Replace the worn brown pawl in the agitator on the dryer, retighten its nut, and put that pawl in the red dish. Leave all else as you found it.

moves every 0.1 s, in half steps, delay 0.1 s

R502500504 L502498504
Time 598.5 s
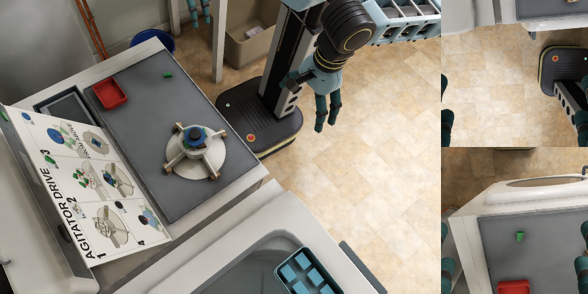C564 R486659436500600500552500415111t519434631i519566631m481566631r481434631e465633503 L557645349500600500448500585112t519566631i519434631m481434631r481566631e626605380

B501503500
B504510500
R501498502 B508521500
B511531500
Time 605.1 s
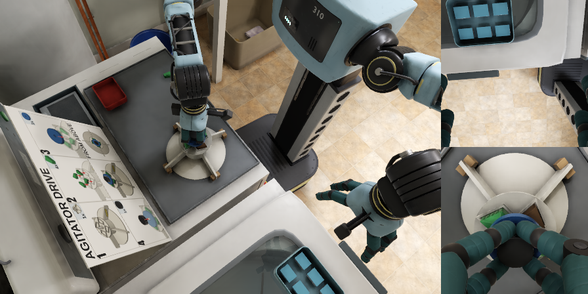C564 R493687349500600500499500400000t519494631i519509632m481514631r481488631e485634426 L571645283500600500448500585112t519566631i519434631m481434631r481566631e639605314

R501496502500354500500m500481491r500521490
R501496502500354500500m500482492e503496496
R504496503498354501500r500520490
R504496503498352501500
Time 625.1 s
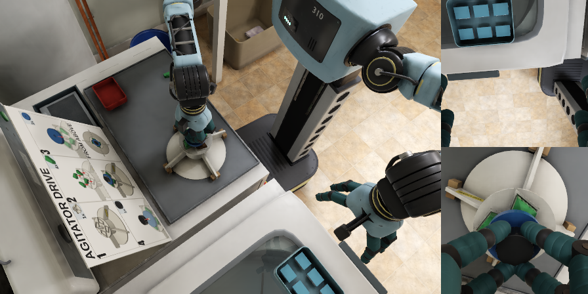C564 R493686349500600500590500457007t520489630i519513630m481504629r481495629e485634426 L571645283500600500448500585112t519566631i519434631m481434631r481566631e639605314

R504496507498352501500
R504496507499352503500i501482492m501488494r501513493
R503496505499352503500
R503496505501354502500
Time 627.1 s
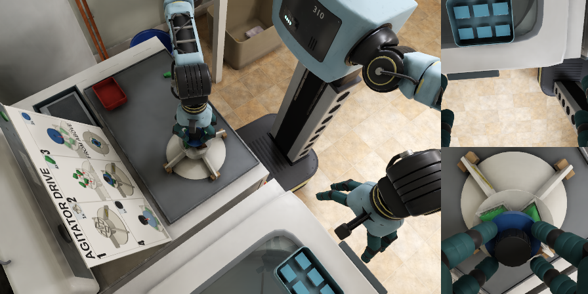C564 R493686349500600499599500483028t519478631i519522631m481522630r481477631e485634426 L571645283500600500448500585112t519566631i519434631m481434631r481566631e639605314

R501498502499642498500
R501498502499644498500e501498497
R501498502501644497500
R502500504502644499500
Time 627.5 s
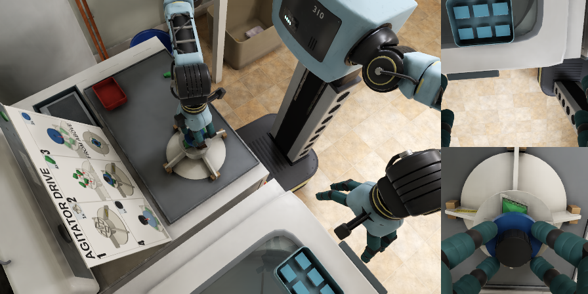C564 R493686349500600499547500412028t519478631i519522631m481522630r481478631e485633426 L571645283500600500448500585112t519566631i519434631m481434631r481566631e639605314

R502500504500642500500
R500500504500642500500e501500497
R500498504500644500500
R500498504499644498500
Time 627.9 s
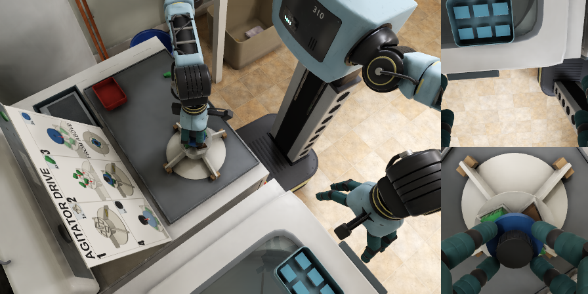C564 R493686349500600500468500405028t519478631i519522631m481522630r481478631e485634426 L571645283500600500448500585112t519566631i519434631m481434631r481566631e639605314

R502498504497644499500
R502500504498642501500e500500500
R502500504500642500500
R499500503500642500500
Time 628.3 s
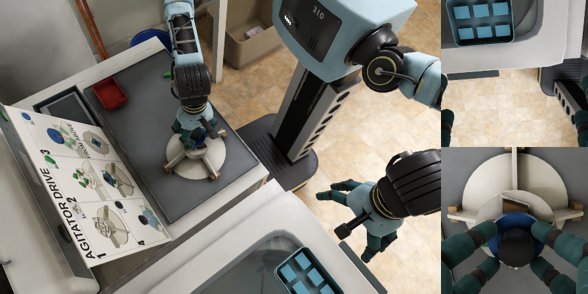C564 R494686349500600500409500458028t519478631i519522631m481522630r481478631e485634426 L571645283500600500448500585112t519566631i519434631m481434631r481566631e639605314

R501498502499644498500t500504500i500496500m500497500r500505500
R499498503500644500500e502500499
R500500504500644500500t500504500m500497500
R500500504500644500500t500504500i500496500m500497500r500505500
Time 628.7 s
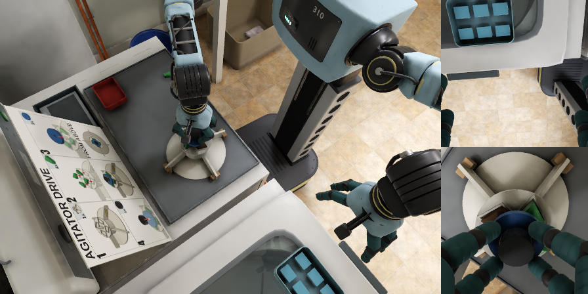C564 R493686349500600500404500528022t519481631i519519631m481520630r481482631e485635426 L571645283500600500448500585112t519566631i519434631m481434631r481566631e639605314

R502500504500636500500t500504500m500497500
R502498504500598500500t500504500i500496500m500497500r500504500
R502498504500554500500t500504500i500496500m500497500r500505500
Rt500499500m500497501
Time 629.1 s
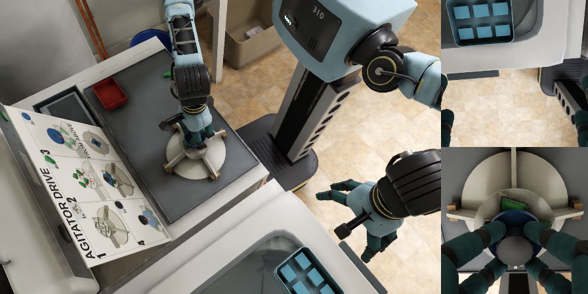C564 R493686349500600500446500584013t519486631i519515631m481516630r481487631e485635426 L571645283500600500448500585112t519566631i519434631m481434631r481566631e639605314

Rt500499500i500502500m500497501r500505500
Rm500502500r500505500
Rm500503500r500505500
R502498504498474501500r500506499e500490496
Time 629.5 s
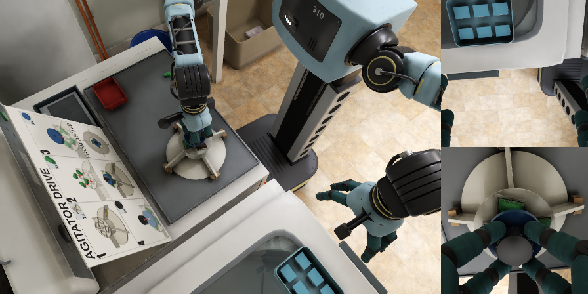C564 R494686349500600500448500585015t519485631i519517631m481516631r481491632e485635426 L571645283500600500448500585112t519566631i519434631m481434631r481566631e639605314

R499498503498432501500t500503499i500496499m500494499r500505498
R499498503500390500500t500506498i500490497m500488497r500509495
R500498504500368500500t500507497i500487496m500487496r500511494
R500498504500358500500t500507497i500488496m500489496r500514493e502500499
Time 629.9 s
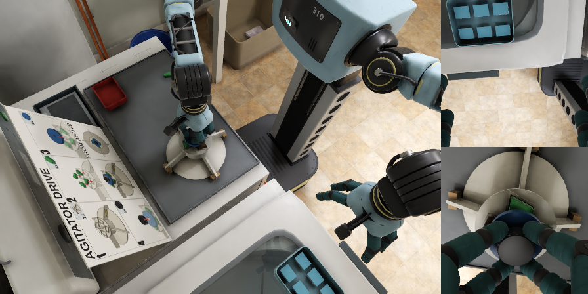C564 R494686349500600500414500551009t519488630i519514630m481511630r481493631e485635426 L571645283500600500448500585112t519566631i519434631m481434631r481566631e639606314

R500498504500356500500t500507497i500487495m500489495r500514493
R501498502500356500500t499508497i500485494m500488494r500516492
R501498502498356501500t499509496i500484492m500487493r500518490e501494497
R501496502498356501500i500484493
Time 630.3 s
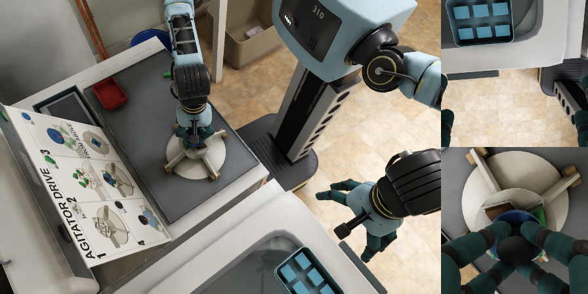C564 R493686349500600500404500472006t519490629i519513630m481509629r481494630e485635426 L571645283500600500448500585112t519566631i519434631m481434631r481566631e639605314

R501496502498356501500
R503496501500356500500r500516491
R503496501500356500500
R504496503500356500500e501492497
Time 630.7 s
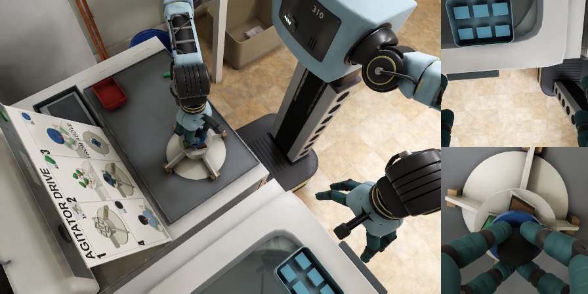C564 R493686349500600500445500416006t519490629i519513630m481509629r481494630e485634426 L571645283500600500448500585112t519566631i519434631m481434631r481566631e639605314

R504496503500356500500
R504496503501356502500
R505496502500354500500
R505496502498354501500
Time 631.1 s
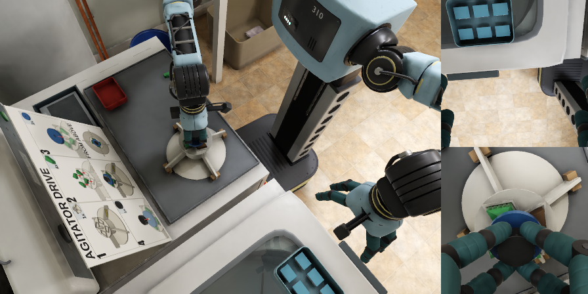C564 R493686349500600500534500406006t519490629i519512630m481509629r481494630e485634426 L571645283500600500448500585112t519566631i519434631m481434631r481566631e639605314

R506496503500354500500e501498497
R505496504498356501500
R505496504501356502500
R505496504500356500500
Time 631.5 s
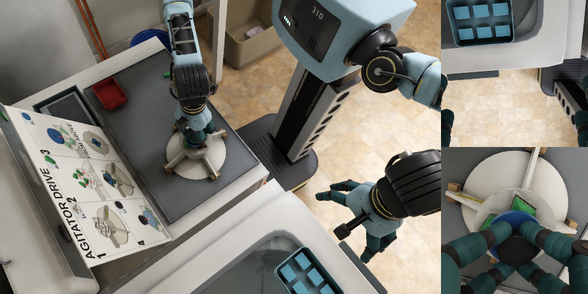C564 R493686349500600500592500461006t519490629i519512630m481509629r481494630e485634426 L571645283500600500448500585112t519566631i519434631m481434631r481566631e639605314

R505496506500356500500e501496497
R505496506500356500500e501494497
R504496507498356501500e501494497
R504496507499356503500e502498495
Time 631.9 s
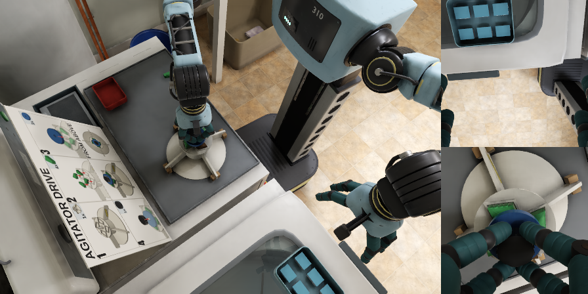C564 R493686349500600500595500531005t519490629i519512630m481508629r481494630e485633426 L571645283500600500448500585112t519566631i519434631m481434631r481566631e639605314

R504496507499356503500e502500495
R503496505501356502500e503500496
R503496505500356500500
R501494506500380500500
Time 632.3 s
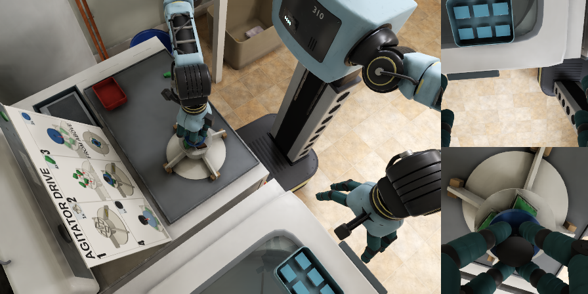C564 R493686349500600500533500594005t519490629i519512630m481508629r481494630e485633426 L571645283500600500448500585112t519566631i519434631m481434631r481566631e639605314

R501486506500422500500
R500482504
hold
Rt500506498i500488495m500490496r500514493
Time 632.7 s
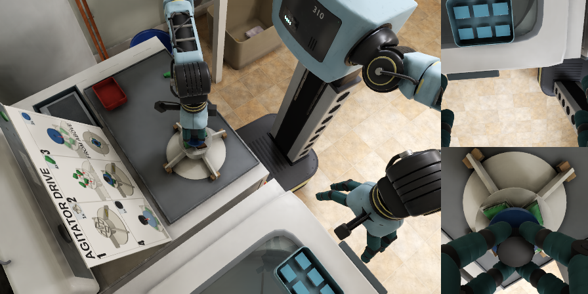C564 R493684349500600500500500600005t519490629i519512630m481508629r481494630e485633426 L571645283500600500448500585112t519566631i519434631m481434631r481566631e639605314

Rt500504499i500491496m500493497r500511495
hold
hold
R492478515500506500500
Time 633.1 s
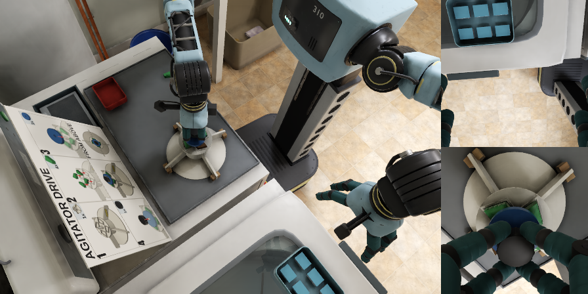C564 R493684349500600500500500600007t519490630i519513630m481509629r481494630e485632426 L571645283500600500448500585112t519566631i519434631m481434631r481566631e639605314

R483458532500510500500
R461452559500520500500e468476555
R442464584500530500500t499506498i500489496m500491497r500511495e457482574
R428488601500538500500t499507497i500487495m500489496r500514493e453494592
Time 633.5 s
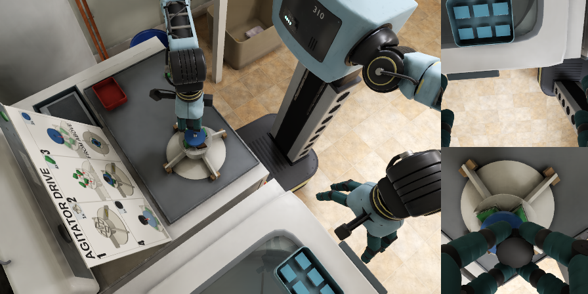C564 R490678354500600500507500600005t519490629i519512629m481508629r481495630e483630429 L571645283500600500448500585112t519566631i519434631m481434631r481566631e639605314

R423510608500542500500t499509496i500486494m500487494r500516492e456508602
R426536604502544499500i500485493r500517491e465518597
R430558600502546499500m500487493e470528594
R440580588502544499500e482538582
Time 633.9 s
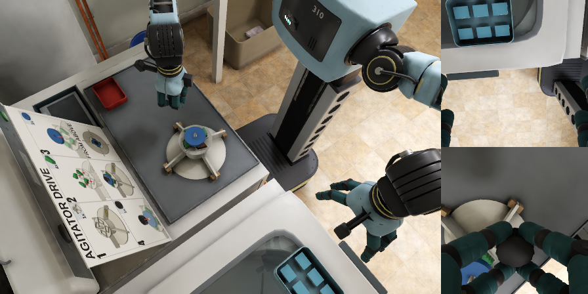C564 R477680371499600499530501595004t519491629i519511630m481508629r481495630e475630446 L571645283500600500448500585112t519566631i519434631m481434631r481566631e639605314

R448594577502542499500e489542574
R456604566502536499500t499505498i500490496m500492497r500511494e495546559
R463608555500530500500i500489496m500492496r500512494e498542544
R475606538500522500500t499507497i500487494m500490495r500514492
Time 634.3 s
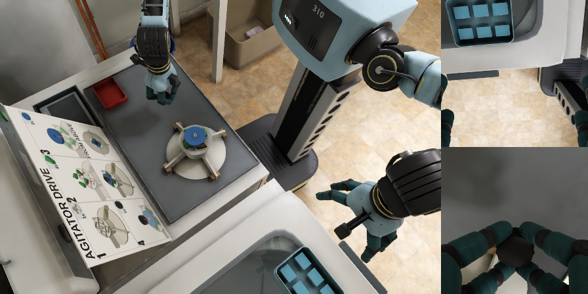C564 R469696383500600500551500586005t520491629i519512630m481508629r481495630e473637459 L571645283500600500448500585112t519566631i519434631m481434631r481566631e639605314

R487598523t499508497i500485493m500487494r500516491
R495578512t499508496i500484492m500487493r500517490
R500554504i500484493r500516491
R502530504t499503499i500490496m500494497r500509495
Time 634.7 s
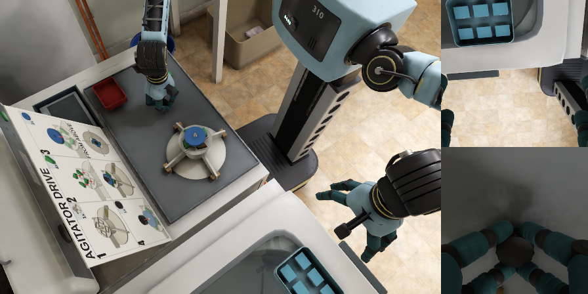C564 R466712386500600500557500582004t520491629i519512630m481507629r481495630e473644462 L571645283500600500448500585112t519566631i519434631m481434631r481566631e639605314

R501514502t499493501i500502500m500506501r500493500
Rt499487502i500510501m500515502r500483501
R499502503t499487501i500512501m500516502r500482501
Rt499489501i500511501m500512502r500484501
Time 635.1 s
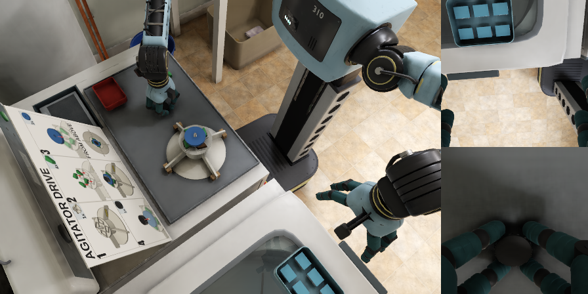C564 R466714386500600500557500582019t519482631i519517630m481516630r481485630e473645462 L571645283500600500448500585112t519566631i519434631m481434631r481566631e639605314

Rt499496501i500505501m500505501r500493501
Rt500500501r500499500
Rt500501500i500499500m500499500r500502500
R502488504i500499500m500499500
R502468504i500500499m500501500r500500499
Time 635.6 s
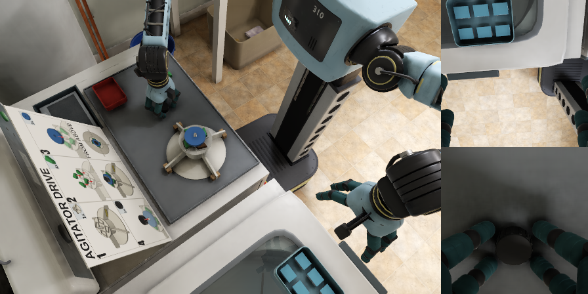C564 R466714386500600500557500582031t519476632i519523631m481523631r481476631e473645462 L571645283500600500448500585112t519566631i519434631m481434631r481566631e639605314

R504436498500502500500t500498500i500503500m500504500r500497500
R509408491500504500500t500497500i500504500r500496500
R518390482500508500500t500494500i500507500m500507500r500493500
R525384471500510500500e498448470
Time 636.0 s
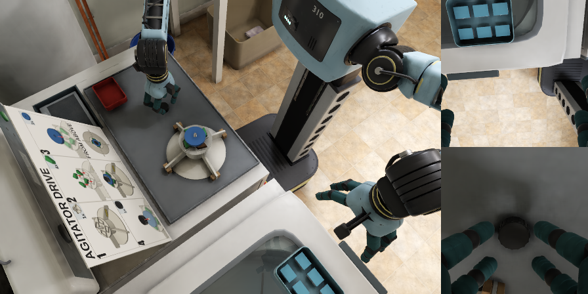C564 R467704385500600500558501581035t519474631i519526631m481525631r481474631e473641462 L571645283500600500448500585112t519566631i519434631m481434631r481566631e639605314

R534388457500514500500t500492500i500508500m500508500r500492500
R544396446500518500500
R553410434501520497500t500493500i500507500m500507500r500493500
R561426423501522497500t500496500m500505500
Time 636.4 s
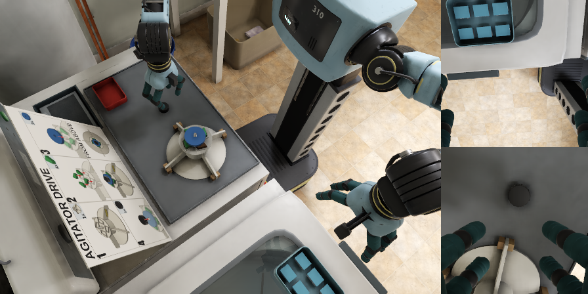C564 R472686378499600500565501576051t519466631i519533631m481533631r481466631e473633453 L571645283500600500448500585112t519566631i519434631m481434631r481566631e639605314

R567444413499522498500i500504500m500504500
R573462406500522500500t500499500r500498500
R574476405498520501500
R574488405498520501500e551486399
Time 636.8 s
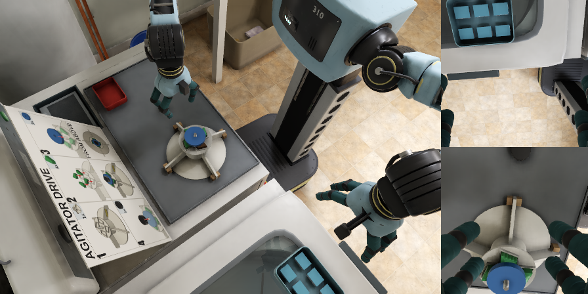C564 R481677365500600500573500568058t519463631i519537631m481537631r481463631e477630442 L571645283500600500448500585112t519566631i519434631m481434631r481566631e639605314

R564500419498516501500
R545514443498512501500
R525520471
hold
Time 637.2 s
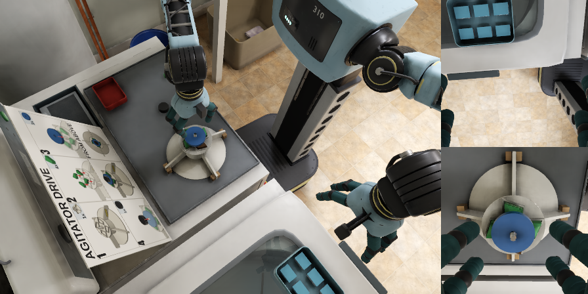C564 R493677350500600501580500561059t519462631i519538631m481538631r481462631e485629426 L571645283500600500448500585112t519566631i519434631m481434631r481566631e639605314

R502506499
hold
hold
hold
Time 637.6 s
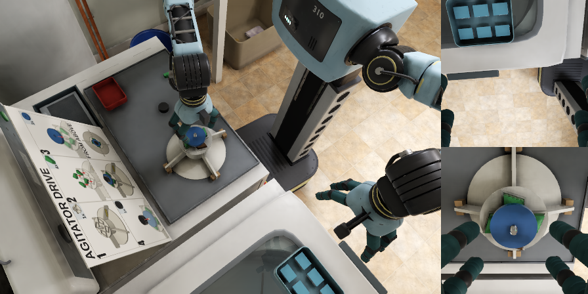C564 R493678349500600500580500560059t519462631i519538631m481538631r481462631e485629426 L571645283500600500448500585112t519566631i519434631m481434631r481566631e639605314

R501514502
R499530503
R499548503
R499556503
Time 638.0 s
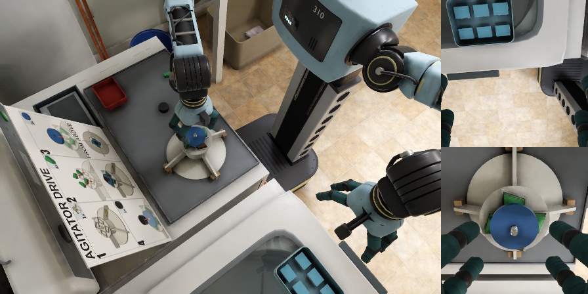C564 R493680349500600500580500560059t519462631i519538631m481538631r481462631e485630425 L571645283500600500448500585112t519566631i519434631m481434631r481566631e639605314

R499550503
R502538504t500505500i500495500m500495500r500505500
R502520504
R502510504t500505500i500495500m500495500r500505500
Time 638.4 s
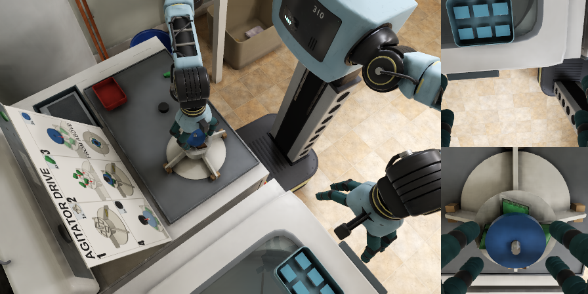C564 R493689349500600500580500560057t519463631i519537631m481537631r481463631e485635425 L571645283500600500448500585112t519566631i519434631m481434631r481566631e639605314

Rt500505500i500495500m500495500r500505500
Rt500505500i500495500m500495500r500505500
Rt500505500i500495500m500495500r500505500
Rt500500499i500501500m500499500r500505500
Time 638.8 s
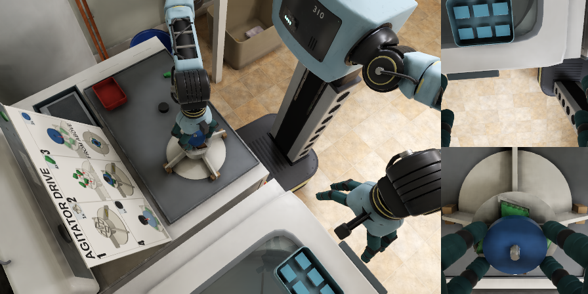C564 R493690349500600500580500560046t519470631i519532631m481531631r481469631e485635426 L571645283500600500448500585112t519566631i519434631m481434631r481566631e639605314

R500484504t500503499i500496499m500496499r500503499
R500470504t500508498i500488498m500488497r500510498
R500460504t500513497i500480495m500480494r500517495
R502460504t500514497i500479495m500479494r500520495
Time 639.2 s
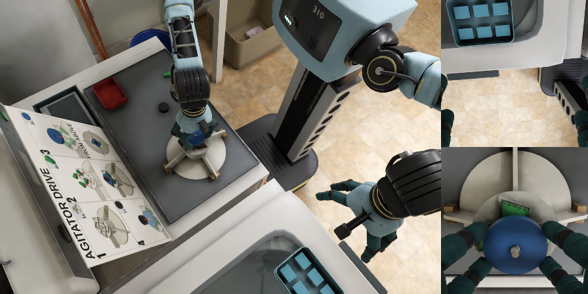C564 R493687349500600500580501560043t519471631i519530631m481530631r481471631e485634426 L571645283500600500448500585112t519566631i519434631m481434631r481566631e639605314

R502472504r500519495
R502484504
hold
hold
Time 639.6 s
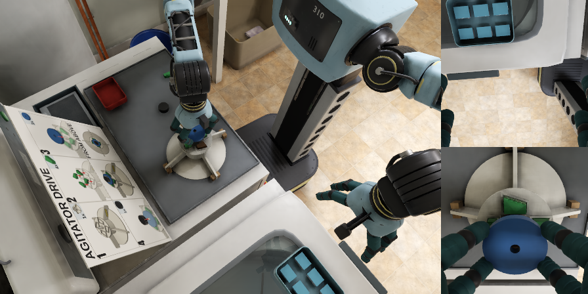C564 R493683349500600500580501560042t519472631i519530631m481529631r481473631e485632426 L571645283500600500448500585112t519566631i519434631m481434631r481566631e639605314

hold
R487478509e498484501
R468460517
R435456532
R408468544
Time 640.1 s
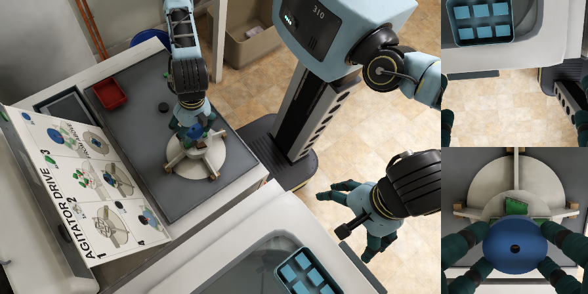C564 R491681350500600500580500560042t519472631i519530631m481529631r481473631e485631426 L571645283500600500448500585112t519566631i519434631m481434631r481566631e639605314

R389490551
R382510555
R387536552
R394558548
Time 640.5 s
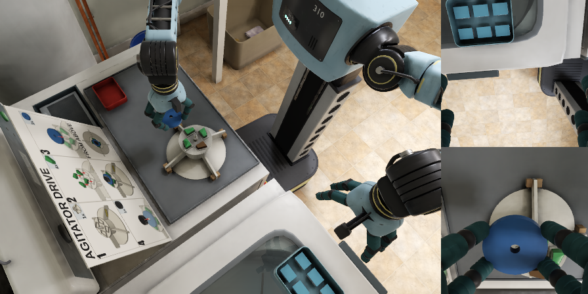C564 R473678358500600499580500560042t519472631i519530631m481529631r481473631e480631435 L571645283500600500448500585112t519566631i519434631m481434631r481566631e639605314

R408580544
R418596538e493534517
R432604533e497540508
R442606528
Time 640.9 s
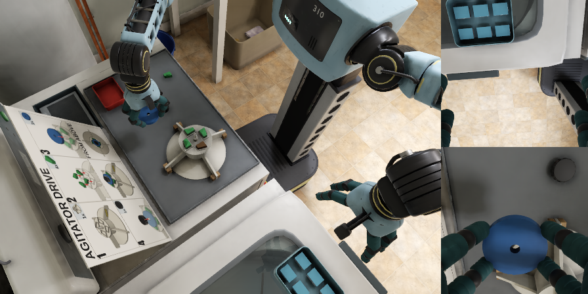C564 R457691364501600500580499560042t519472631i519530631m481529631r481473631e478636438 L571645283500600500448500585112t519566631i519434631m481434631r481566631e639605314

R461604520
R480598513
R492578506
R499556503t499510498i500484496m500485497r500513497
